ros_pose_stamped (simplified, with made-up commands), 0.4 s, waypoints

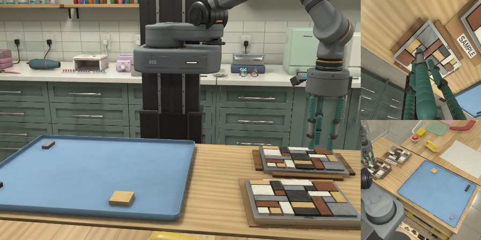R 390 475 59, 1 0 -100, 100 0 1, 39. Base. Camera 1324 215 406, -95 -12 -30, -12 99 0
pose: {position: {x: 0.3898, y: 0.4745, z: 0.0593}, orientation: {x: 0.708, y: 0.706, z: 0.003, w: 0.006}}
gripper: {position: 0.0388}
base: {forward: 0.0000, left: 0.0000, turn_left: 0.000}

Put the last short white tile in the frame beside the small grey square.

pose: {position: {x: 0.3934, y: 0.4580, z: 0.1191}, orientation: {x: 0.708, y: 0.706, z: 0.004, w: 0.003}}
gripper: {position: 0.0863}
base: {forward: 0.0000, left: 0.0001, turn_left: 0.000}
